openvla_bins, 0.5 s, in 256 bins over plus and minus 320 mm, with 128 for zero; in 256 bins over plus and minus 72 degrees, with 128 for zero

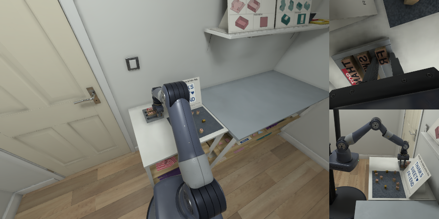R -50 40 903, 0 71 71, 39 65 -65, 29. Base. Camera 701, 0 -71 -70

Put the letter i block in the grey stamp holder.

149 124 110 128 129 129 78 128 128 128
